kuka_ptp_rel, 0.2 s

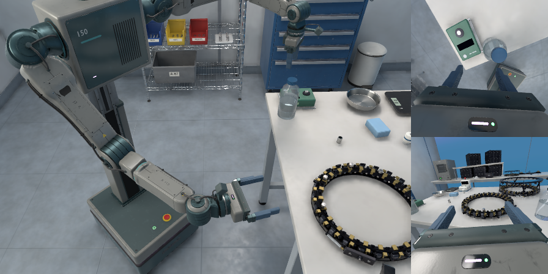R joints 34 -11 58 -101 54 -87, 775 61 169, 50 87 0, 87 -50 0, 110. L joints -3 87 97 85 -86 -157, 458 634 248, 3 2 -100, 28 -96 -2, 72. Torso joints 850. Camera 1066 -444 933, -54 49 -68, 70 71 -3

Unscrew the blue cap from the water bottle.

L: PTP_REL {A1 5.94, A2 -6.55, A3 0.03, A4 -5.78, A5 -6.71, A6 -0.27}
